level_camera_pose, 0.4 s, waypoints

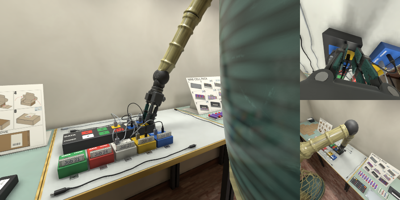R -14 244 715, -31 93 -17, 48 0 -88, 23. Base. Camera 1096, 0 20 98, 100 2 0
R497561429469593483548500412023 B500500500

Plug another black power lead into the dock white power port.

R497556429469594483547500412030
